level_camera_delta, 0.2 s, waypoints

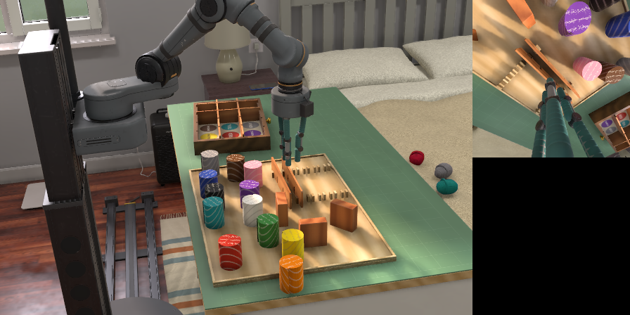R 109 757 1542, -1 100 1, -98 -1 -18, 25. Base. Camera 861, -2 44 90, 100 5 0

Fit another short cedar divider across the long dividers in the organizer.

R501505498499501499500
